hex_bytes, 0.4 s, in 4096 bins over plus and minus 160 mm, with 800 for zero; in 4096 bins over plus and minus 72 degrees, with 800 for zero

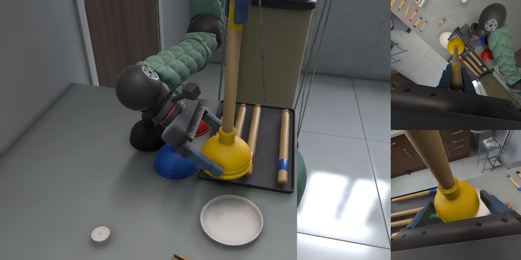R 55 487 560, 78 59 -19, -24 0 -97, 110. L 65 201 560, 0 100 0, -35 0 94, 21. Camera 632, 0 61 79, 100 0 0

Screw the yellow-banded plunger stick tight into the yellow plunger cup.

75980658F800800800000800800800800800800FF2
